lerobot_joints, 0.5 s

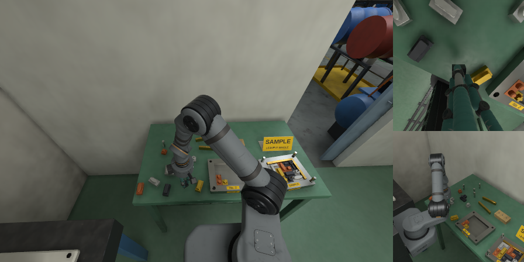R joints 15 -67 46 119 -4 17 -28, 414 213 900, 0 0 -100, 97 -26 0, 21. Torso joints 861. Base. Camera 21 166 1696, 70 -3 -72, -4 -100 0
{"j1.pos": 15.3, "j2.pos": -66.8, "j3.pos": 46.2, "j4.pos": 119.1, "j5.pos": -4.3, "j6.pos": 16.8, "j7.pos": -27.8, "grip.pos": 16, "t1.pos": 861.1, "forward.pos": 0.0, "left.pos": 0.0, "turn_left.pos": 0.0}

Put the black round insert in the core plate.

{"j1.pos": 27.0, "j2.pos": -65.6, "j3.pos": 36.6, "j4.pos": 131.3, "j5.pos": -3.8, "j6.pos": 14.2, "j7.pos": -26.6, "grip.pos": 8, "t1.pos": 861.1, "forward.pos": -0.3, "left.pos": 0.0, "turn_left.pos": 0.0}
